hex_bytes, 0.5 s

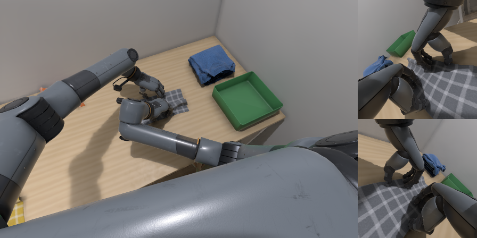R -89 643 354, 1 100 1, 68 -1 73, 40, tips 17 19 124, 26 75 125, 6 75 124, -15 75 121. L -125 642 446, 0 100 -1, -100 0 6, 36, tips 17 -21 124, 26 -73 124, 6 -74 125, -15 -73 121. Base. Camera 661, 0 89 46, 100 0 0

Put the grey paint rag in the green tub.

7FB80382F8018097FE95D8008008008008008008008008008008008007FF7FD83A8008008009FB8008008007FD80580C8008008007FA7F680C800800800
